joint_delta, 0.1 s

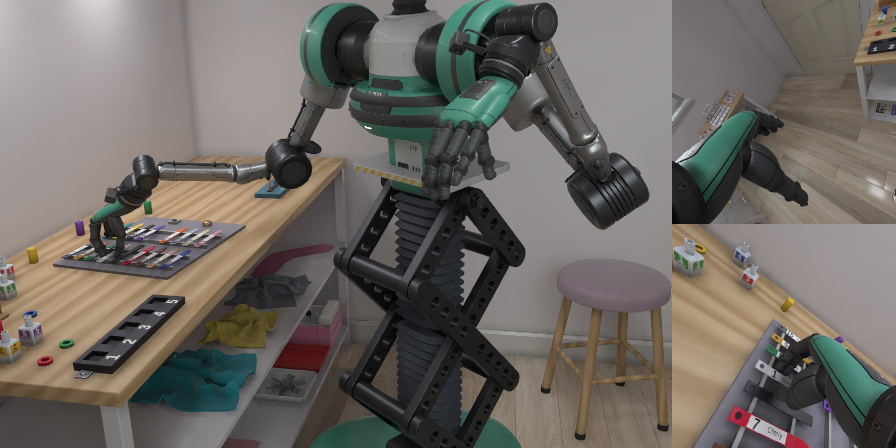R joints 14 21 13 84 -9 -70 46, 490 -512 27, 2 -3 -100, 53 -85 3, 18, tips 15 30 124, 24 63 125, 7 64 125, -10 40 66, -21 39 60. L joints -4 44 50 138 65 -109 9, 322 404 333, 0 0 -100, -100 0 0, 96, tips 15 12 123, 21 -106 124, 4 -106 125, -13 -107 122, -28 -104 102. Torso joints 298. Base. Camera 1012 1027 576, -58 -75 -31, -79 62 -4

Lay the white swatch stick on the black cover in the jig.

R499500500499501503499499t500501500i500499500m499499500r500500499l500500500 B500500500
